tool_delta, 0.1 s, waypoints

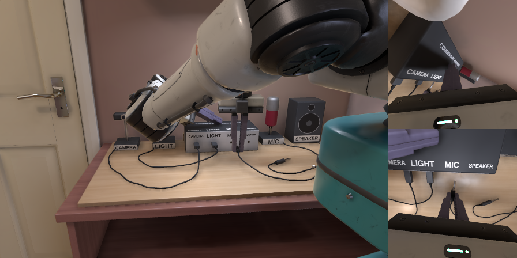R 136 311 745, 0 100 0, 100 0 -3, 12. L 83 260 870, 73 53 42, 18 -75 63, 0. Base. Camera 369, 0 32 95, 100 1 0

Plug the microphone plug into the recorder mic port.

R515497503500500489488 L505486509504501498500 B500500500
